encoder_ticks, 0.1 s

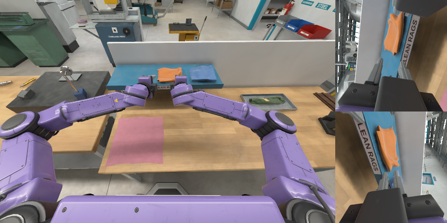R joints 77 31 105 112 -131 -103 17, 612 -58 272, 92 -2 -38, 38 1 92, 15. L joints 85 45 96 119 -133 -77 12, 606 76 272, 91 -20 -37, -39 -3 -92, 42. Torso joints 767. Base. Head 0 52. Camera 125 0 636, 62 0 -79, 0 -100 0
2924,2402,3238,3324,555,874,2241,15,3016,2557,3146,3400,530,1169,2190,42,767,0,0,2048,2049,2639

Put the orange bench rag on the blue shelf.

2940,2398,3249,3302,586,889,2212,12,3009,2556,3166,3422,612,1050,2303,42,767,0,0,2048,2050,2639
